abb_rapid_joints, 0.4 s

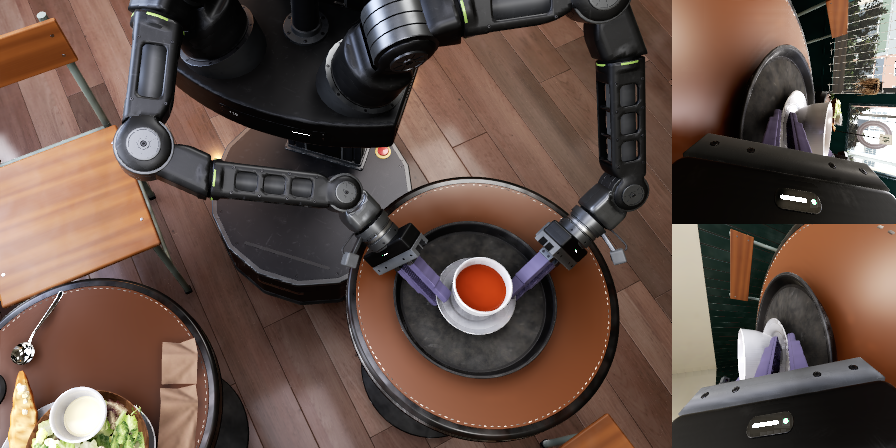R joints 1 105 52 100 5 -40 -30, 374 392 29, 34 83 -43, 19 -52 -84, 15. L joints 124 60 60 97 5 53 -53, 323 521 27, 75 -47 -47, 20 -52 83, 12. Torso joints 521. Camera 742 314 1124, -37 -12 -92, -31 95 0
T_ROB_R: MoveAbsJ [1.1,104.7,51.5,99.8,5.4,-39.6,-30.3], vmax, fine, tool0;
T_ROB_R: g_MoveTo 15.1;
T_ROB_L: MoveAbsJ [124.3,59.5,59.9,97.5,4.9,52.7,-52.7], vmax, fine, tool0;
T_ROB_L: g_MoveTo 12.2;
Set_torso [521.4];

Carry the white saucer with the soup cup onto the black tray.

T_ROB_R: MoveAbsJ [2.7,103.5,51.2,101.9,5.3,-39.5,-30.1], vmax, fine, tool0;
T_ROB_R: g_MoveTo 12.2;
T_ROB_L: MoveAbsJ [124.4,59.6,59.9,95.9,5.2,54.7,-52.5], vmax, fine, tool0;
T_ROB_L: g_MoveTo 11.8;
